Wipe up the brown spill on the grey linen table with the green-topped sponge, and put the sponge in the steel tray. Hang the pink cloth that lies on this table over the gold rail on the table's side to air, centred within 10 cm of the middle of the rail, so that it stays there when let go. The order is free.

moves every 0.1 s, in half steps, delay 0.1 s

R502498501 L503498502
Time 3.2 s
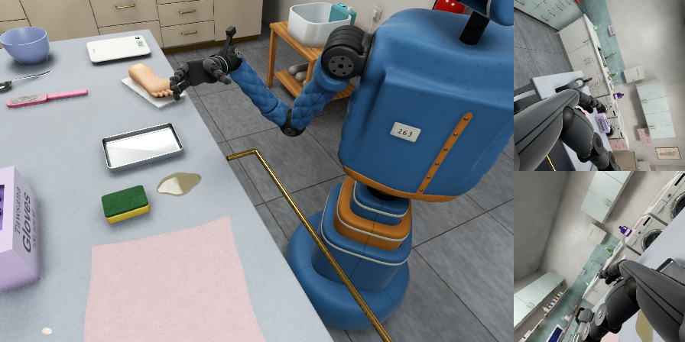C546 R472605421524487404403497476096t517487622i529606624m506607625r482607621e539668469 L596559314415484551553461575096t517513622i529394624m506393625r482393621e690621330

R502498501500500503500
R498498499502498504500
R496500495503496510500t500504501i500496501m500495500r500495500
R493504490505494516500
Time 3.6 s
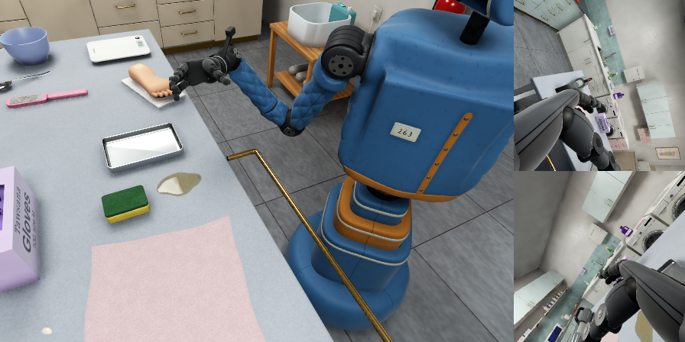C546 R471605421525488404403495475096t517487622i529606624m506607625r482606621e538668469 L596560314415484551553460575096t517513622i529394624m506393625r482393621e690621330

R489506484509492522500i500495501m500495500r500495500
R487508480513492527500t500506501i499494500m500495500r500495500
R487508478513490530500t500504501i500497500m500499500
R485510476513490532500t500512502i500496501m500498500r500497500
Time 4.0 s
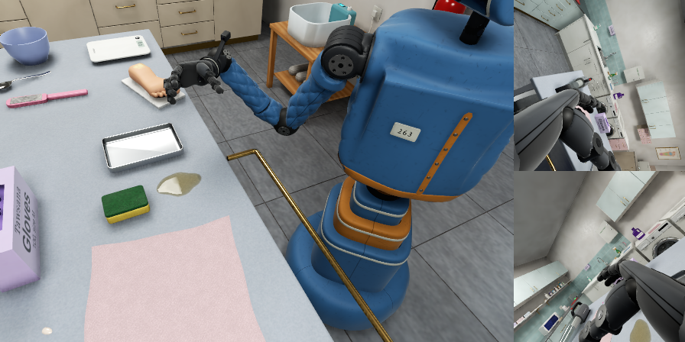C546 R469608417532501405407481468088t517494624i528597625m506600625r483599621e533667468 L596560314415484551553460575096t517513622i529394624m506393625r482393621e690621330

R482510477513490532500t500502500i500499500m500497500
R484510478513490532500t500507501i500495501
R485508476513490532500t500514501i499490501m500495500
R486508475513490532500t500497499i500502499m500499500
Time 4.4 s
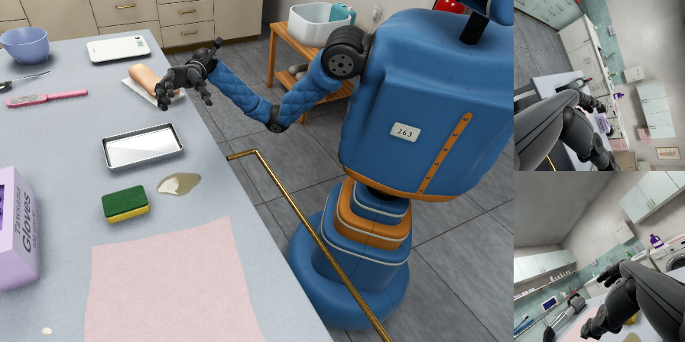C546 R465611411537519409417463458077t517502625i528594626m506597625r483597621e525663467 L596560314415484551553460575096t517513622i529394624m506393625r482393621e691621330

R486510475513490532500m500501500
R485510476515490531500
R487508478515488531500i500502500
R488508476513488532500t500498500
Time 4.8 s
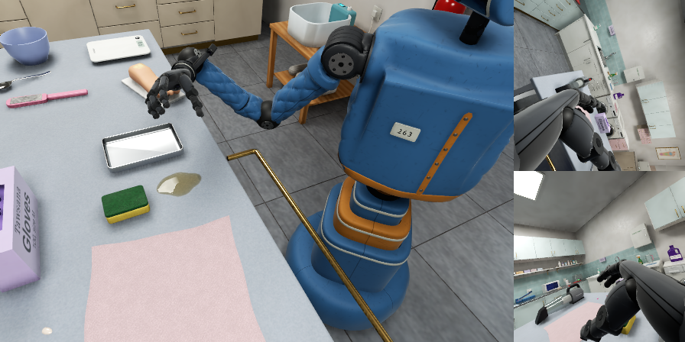C546 R461614406538538416432450447083t517498624i528597624m506597625r483597621e518659467 L596560314415484551553460575096t517513622i529394624m506393625r482393621e691621330

R486510475513490532500
R486510475513490532500
R488508476513490532500
R488508476513490532500
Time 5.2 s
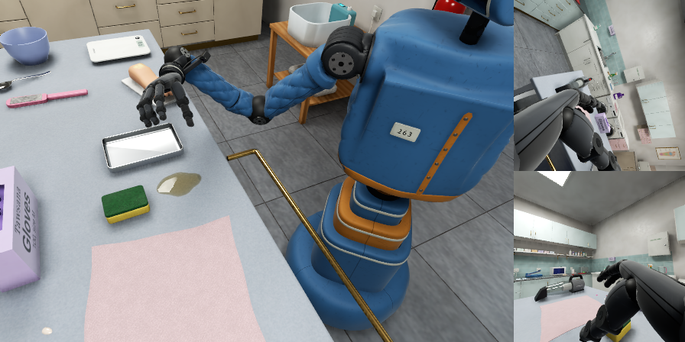C546 R458618400534555424451441436084t517496624i528597625m506597625r483597621e511654466 L596560314415484551553460575096t517513622i529394624m506393625r482393621e691621330

R489508474513490532500
R489510474513490532500
R488510476513490532500
R488510476513490532500
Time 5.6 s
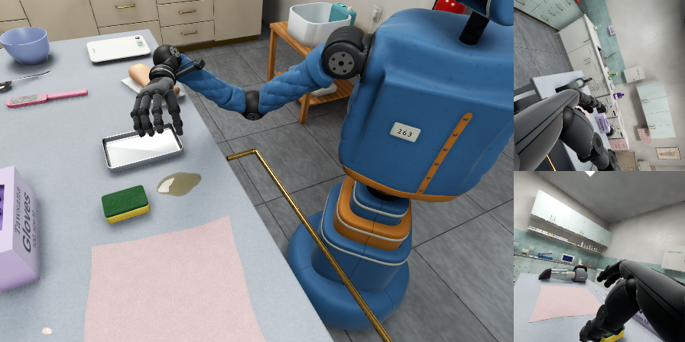C546 R454621395524570433471439426084t517496624i528597625m506597625r483597621e505649465 L596560314415484551553460575096t517513622i529394624m506393625r482393621e691621330

R489510474513490532500
R491510476513490532500
R491510476513490532500
R491510476513488532500
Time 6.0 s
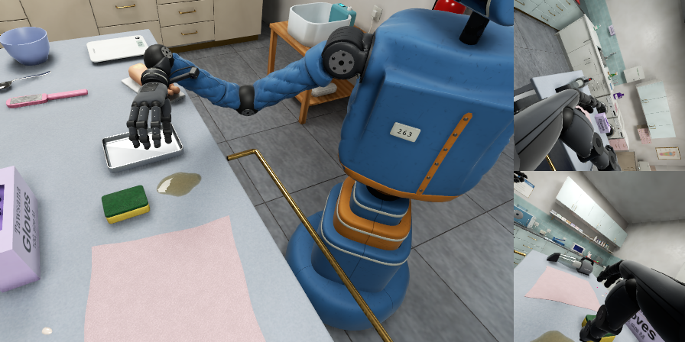C546 R451625389511581442492443418084t517496624i528597625m506597625r483597621e500645464 L596560314415484551553460575096t517513622i529394624m506393625r482393621e691621330

R489510474513488532500
R488510476513490532500
R491510476513490532500
R491512476513490532500
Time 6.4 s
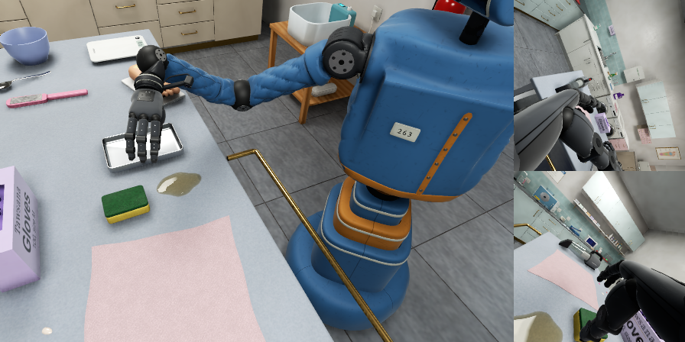C546 R447628384495587452512453413084t517496624i528597625m506597625r483597621e496639463 L596560314415484551553460575096t517513622i529394624m506393625r482393621e691621330

R491512476511490533500
R491512476511488533500
R491512476513488532500
R489512477513490532500
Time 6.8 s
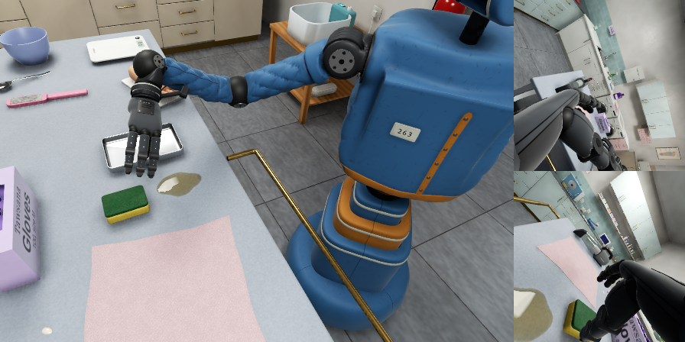C546 R444632378477588459530467411084t517496624i528597625m506597625r483597621e493636462 L596560314415484551553460575096t517513622i529394624m506393625r482393621e691621330

R489512477513490532500
R491512476512490531500
R493510480510490527500
R495508484508492523500
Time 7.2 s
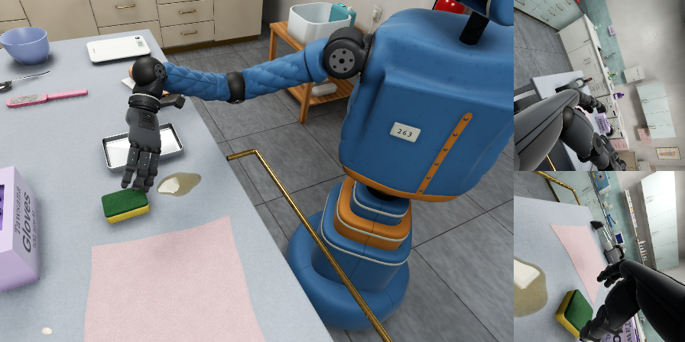C546 R440635373460585466543485411084t517496624i528597625m506597625r483597621e490632461 L596560314415484551553460575096t517513622i529394624m506393625r482393621e691621330

R496504489507494518500
R499502494504496511500
R501500498
R503498500500500503500
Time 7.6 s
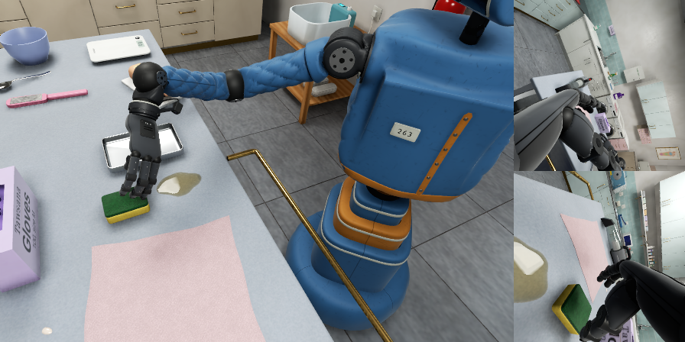C546 R438637371452581468548494412084t517496624i528597625m506597625r483597621e489630460 L596560314415484551553460575096t517513622i529394624m506393625r482393621e691621330

hold
hold
hold
hold
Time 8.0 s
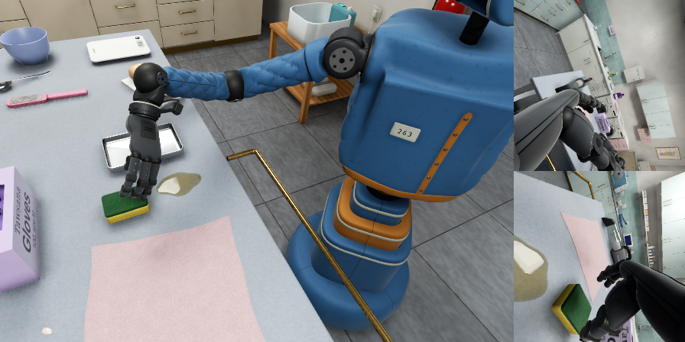C546 R438637371451581468548494412084t517496624i528597625m506597625r483597621e489630460 L596560314415484551553460575096t517513622i529394624m506393625r482393621e691621330

R503496502
R505494504
hold
hold
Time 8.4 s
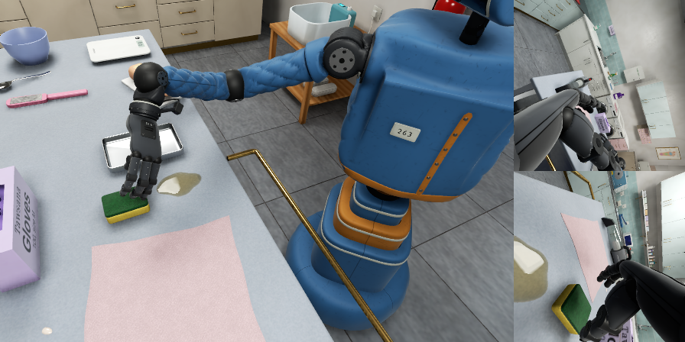C546 R439637371451581468548494412084t517496624i528597625m506597625r483597621e489630460 L596560314415484551553460575096t517513622i529394624m506393625r482393621e691621330

hold
R497504498
R488514493
R477530488 L502498501
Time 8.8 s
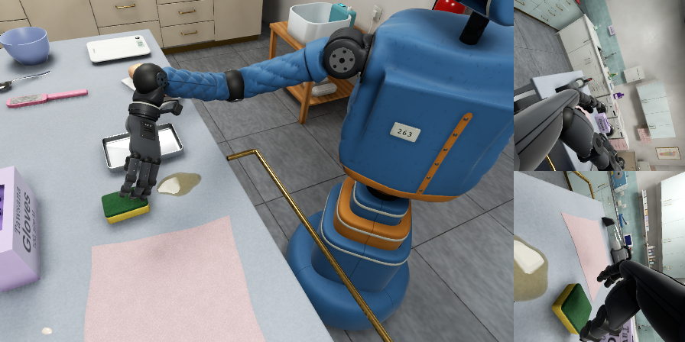C546 R438638370451581468548494412084t517496624i528597625m506597625r483597621e489630460 L596560314415484551553460575096t517513622i529394624m506393625r482393621e691621330

R472542484500502500500t500502500i500498500m500497500r500497500
R480546487i500499500m500499500r500496500
R489542494t500508501i500496501m500498500
R498530499t500503500i500497500m500498500
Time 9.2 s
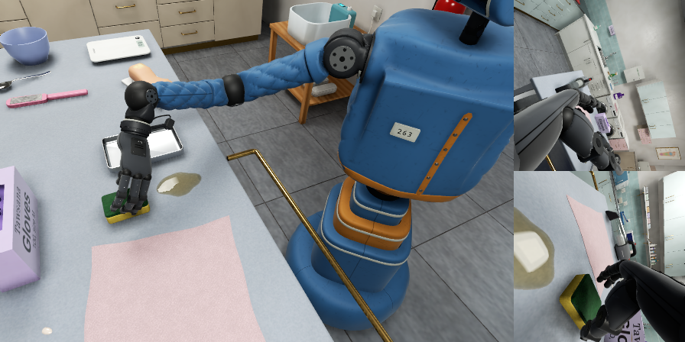C546 R432648367451581469547494412081t517498624i528595625m506595625r483594621e489631456 L596560314415484551553460575096t517513622i529394624m506393625r482393621e690621330

R502518501t500505500i500497500
Rt500498499i500501499
R503500502t500502500i500499500m500498500
Rt500501500m500497500r500497500
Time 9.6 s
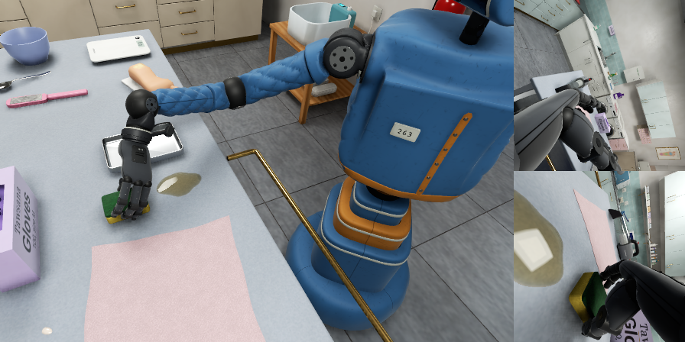C546 R432652367451581469547494412075t517502624i528593625m506593625r483593621e490633456 L596560314415484551553460575096t517513622i529394624m506393625r482393621e690621330

Rt500507500i499493500m500492500r501492500
Rt500510500i499489500m500488500r501488500
Rt500510500i499490500m500488500r501488500
Rt500510500i499489500m500488500r501488500
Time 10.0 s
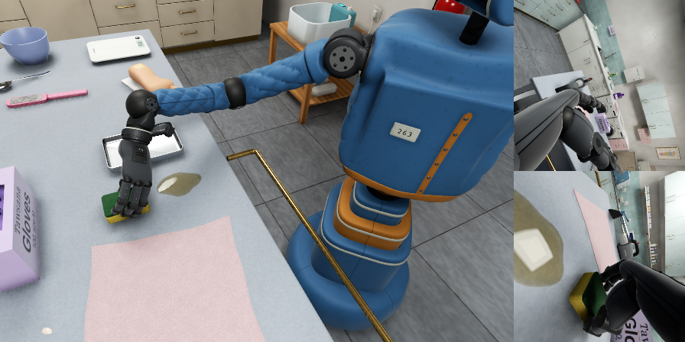C546 R432652367451581469547494412059t517509624i527584625m506583625r484583621e490633456 L596560314415484551553460575096t517513622i529394624m506393625r482393621e690621330

Rt500510500i499489500m500495500r500495500
Rt500498500i500495500m500495500r500495500
Ri499494500m500495500
Rt501506499i500495499m500497499r500495500
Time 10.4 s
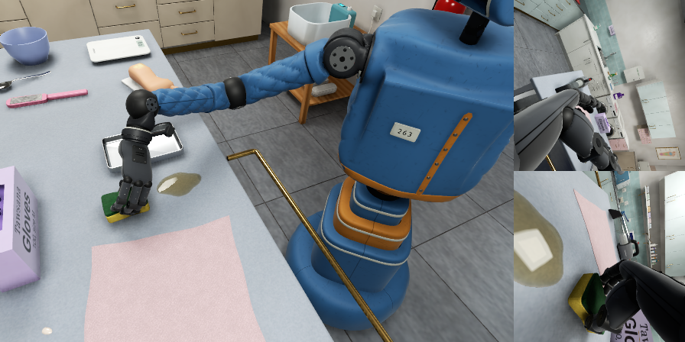C546 R432652367451581469547494412051t516509624i526577625m506577625r485574621e490633456 L596560314415484551553460575096t517513622i529394624m506393625r482393621e690621330

Rt501517498i499492498m500496498 L503496502
Rt501523497i499490497m500495498
Rt501521497i499490498m500494499r500498500
Rt502517497i499490498m500493499r500497500
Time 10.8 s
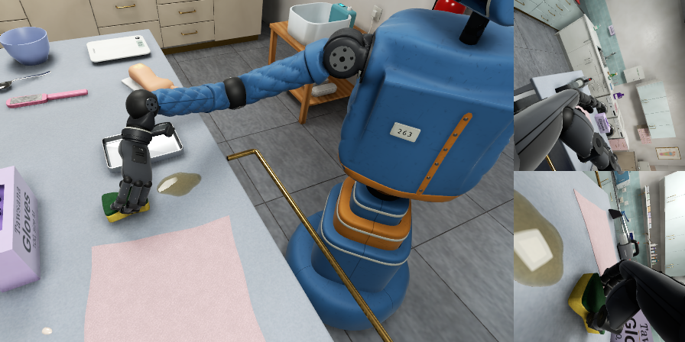C546 R432652367451581469547494412038t516518623i526573624m506573624r485570621e490633456 L596559314415484551553460575096t517513622i529394624m506393625r482393621e690621330

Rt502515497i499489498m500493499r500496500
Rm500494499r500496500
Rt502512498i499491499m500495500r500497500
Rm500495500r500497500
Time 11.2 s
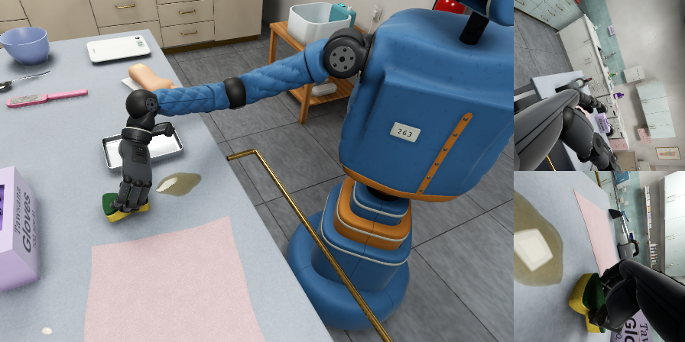C546 R432652367451581469547494412030t516523622i526569624m506569624r486566621e490633456 L596559314415484551553460575096t517513622i529394624m506393625r482393621e690621330

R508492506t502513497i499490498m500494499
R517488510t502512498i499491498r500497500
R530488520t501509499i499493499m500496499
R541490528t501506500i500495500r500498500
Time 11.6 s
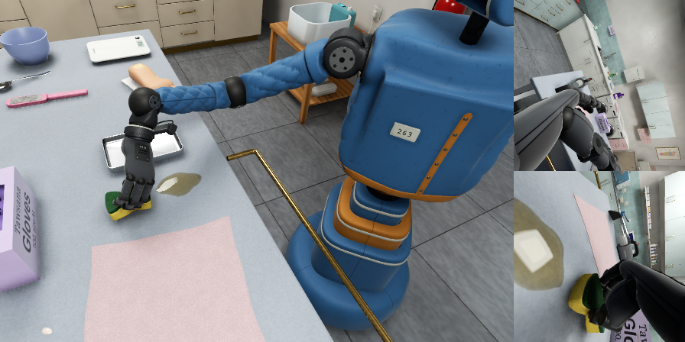C546 R434650368451581469547494412028t516523623i525568624m506567624r486562621e491633457 L596559314415484551553460575096t517513622i529394624m506393625r482393621e690621330

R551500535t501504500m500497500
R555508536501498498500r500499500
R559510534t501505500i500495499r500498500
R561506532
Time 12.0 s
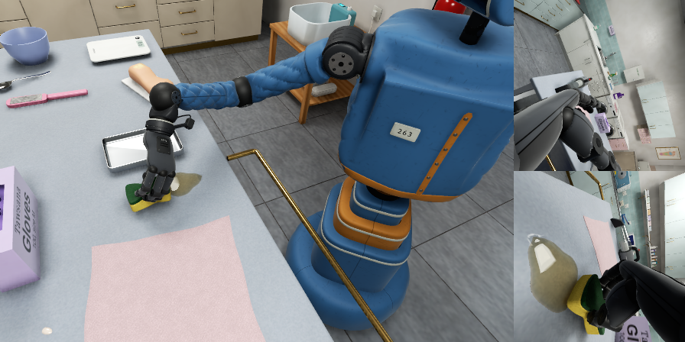C546 R445651376451581468548494412032t516519624i525569625m506567625r486561621e496638466 L596559314415484551553460575096t517513622i529394624m506393625r482393621e690621330

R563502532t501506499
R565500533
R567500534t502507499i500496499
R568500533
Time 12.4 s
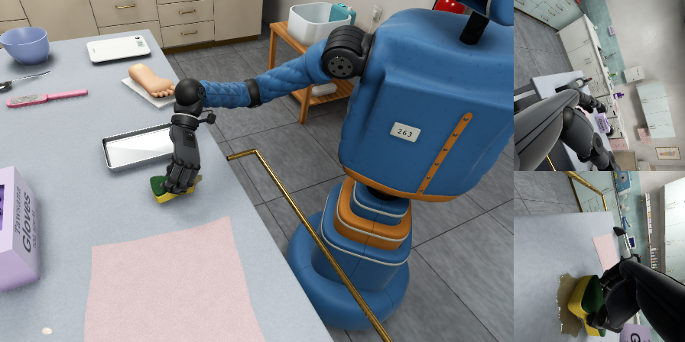C546 R458652383451581468548495412035t515516624i525568625m506567625r486559621e504644474 L596559314415484551553460575096t517513622i529394624m506393625r482393621e690621330

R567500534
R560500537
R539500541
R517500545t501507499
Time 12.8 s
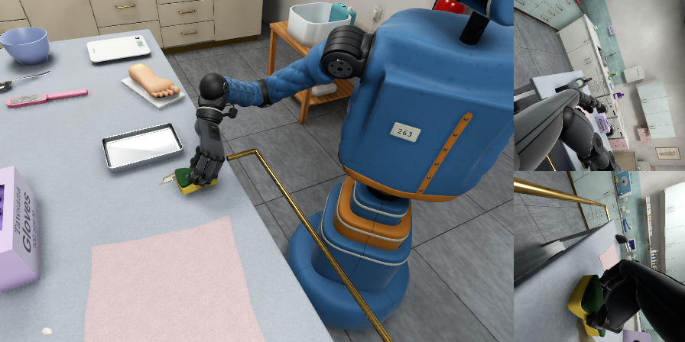C546 R472652390451581469548495412036t516516624i526569625m506567625r486559621e513649481 L596559314415484551553460575096t517513622i529394624m506393625r482393621e690621330

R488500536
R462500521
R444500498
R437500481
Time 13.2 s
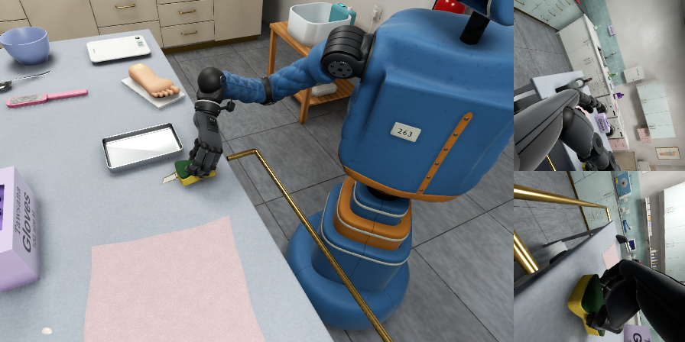C546 R467652396452582468548494412036t516515624i526569625m506567625r486559621e516649485 L596559314415484551553460575096t517513622i529394624m506393625r482393621e690621330

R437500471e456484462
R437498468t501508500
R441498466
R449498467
